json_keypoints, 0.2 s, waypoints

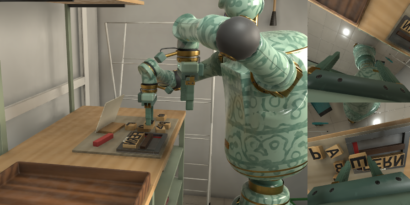R 428 -199 88, -1 -1 -100, 19 98 -1, 50. L 333 185 254, 0 0 -100, 0 -100 0, 110. Camera 485 1246 494, -5 -97 -22, -100 5 0
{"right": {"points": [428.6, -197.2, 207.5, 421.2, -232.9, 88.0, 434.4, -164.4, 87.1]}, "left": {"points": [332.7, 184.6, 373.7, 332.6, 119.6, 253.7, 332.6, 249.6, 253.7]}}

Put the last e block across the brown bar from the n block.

{"right": {"points": [426.2, -173.3, 208.0, 429.3, -205.3, 88.3, 422.2, -143.8, 87.7]}, "left": {"points": [332.6, 184.7, 373.8, 332.6, 119.7, 253.8, 332.5, 249.7, 253.8]}}
